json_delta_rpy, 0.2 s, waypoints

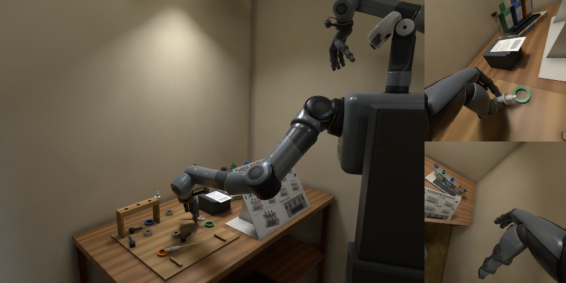R 387 116 691, -7 -39 -92, 89 39 -23, 96, tips 17 -13 122, 29 106 123, 6 107 125, -18 107 121. L 123 680 48, 5 -16 -99, -93 -36 1, 2, tips 16 -32 123, 24 -57 124, 6 -45 63, -13 -42 57. Base. Camera -967 267 653, 93 29 -23, 29 -96 -1

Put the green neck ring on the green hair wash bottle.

{"right": {"position": {"x": 0.4, "y": 0.6, "z": -0.2}, "rotation": {"roll": -0.1, "pitch": 0.0, "yaw": 0.0}, "thumb": {"thumb_x": 0.0, "thumb_y": 0.1, "thumb_z": 0.0}, "index": {"index_x": 0.0, "index_y": -0.1, "index_z": 0.0}, "middle": {"middle_x": 0.0, "middle_y": -0.1, "middle_z": 0.0}, "ring": {"ring_x": 0.0, "ring_y": -0.1, "ring_z": 0.0}}, "left": {"position": {"x": -6.2, "y": 19.7, "z": 0.7}, "rotation": {"roll": 1.0, "pitch": -0.2, "yaw": -8.0}, "grip": 0.00, "thumb": {"thumb_x": 2.2, "thumb_y": -9.5, "thumb_z": -2.5}, "index": {"index_x": -1.0, "index_y": 9.3, "index_z": -3.5}, "middle": {"middle_x": 0.0, "middle_y": -0.2, "middle_z": -0.4}, "ring": {"ring_x": 0.2, "ring_y": 0.6, "ring_z": 0.6}}}
